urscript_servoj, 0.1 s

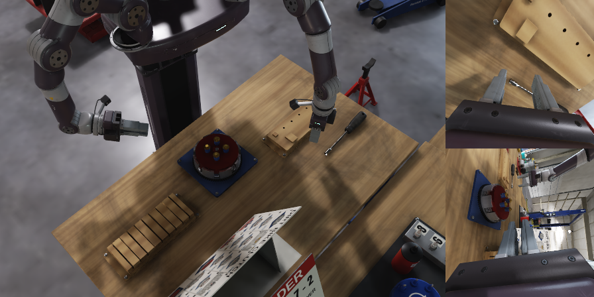R joints 81 48 70 63 -135 -78 90, 232 -280 1038, 57 80 -20, 12 16 98, 12. L joints 2 60 31 64 0 25 34, 501 206 939, -1 0 -100, -60 80 0, 49. Torso joints 930. Base. Camera 1092 -546 2173, -48 31 -82, 57 82 -2
servoj([1.4078, 0.8399, 1.2186, 1.1001, -2.3588, -1.3607, 1.5626]) # right
rq_move(222) # right
servoj([0.0433, 1.0530, 0.5383, 1.1166, 0.0083, 0.4401, 0.5883]) # left
rq_move(123) # left
set_torso([0.930])
set_base([0.000, 0.000, 0.0000])

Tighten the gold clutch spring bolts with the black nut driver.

servoj([0.1641, 1.1167, 0.5067, 1.0542, -0.0108, 0.4673, 0.8389]) # left
rq_move(116) # left
set_base([0.000, 0.000, 0.0003])
